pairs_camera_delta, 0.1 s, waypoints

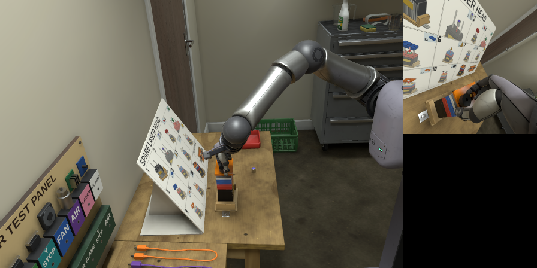R 65 102 983, 10 87 49, -29 -44 85, 22, tips 13 15 105, 13 63 106, 5 37 62, -9 34 55. Base. Camera 734, -10 -86 -49

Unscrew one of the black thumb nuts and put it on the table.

position x=+0 y=-1 z=+0 rotation rx=-0.1 ry=-0.4 rz=-0.1 grip=-10 thumb thumb_x=+0 thumb_y=+6 thumb_z=+0 index index_x=+0 index_y=-6 index_z=+0 middle middle_x=+1 middle_y=+0 middle_z=+0 ring ring_x=+0 ring_y=-1 ring_z=+0 | base forward=+0 left=+0 turn_left=+0.0
